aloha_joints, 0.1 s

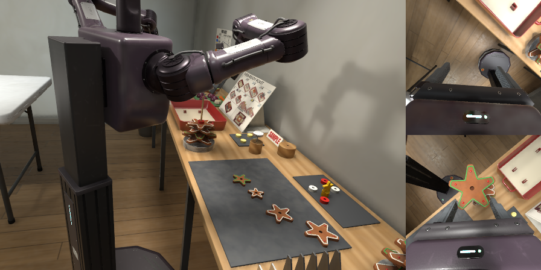R joints 118 37 -99 103 -70 44 -129, 427 -35 299, -21 42 -88, 90 45 0, 78. L joints -1 129 2 117 -71 34 127, 383 404 255, 0 0 -100, 5 -100 0, 110. Torso joints 766. Base. Camera -368 -758 555, 66 64 -40, 72 -68 10
[-0.024, 2.245, 0.038, 2.036, -1.233, 0.592, 2.209, 1.00, 2.067, 0.642, -1.728, 1.801, -1.221, 0.771, -2.254, 0.71, 0.766, 0.000, 0.000, 0.000]

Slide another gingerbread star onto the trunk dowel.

[-0.022, 2.244, 0.038, 2.037, -1.233, 0.592, 2.209, 1.00, 2.014, 0.556, -1.745, 1.725, -1.177, 0.736, -2.264, 0.67, 0.766, 0.000, 0.000, 0.000]
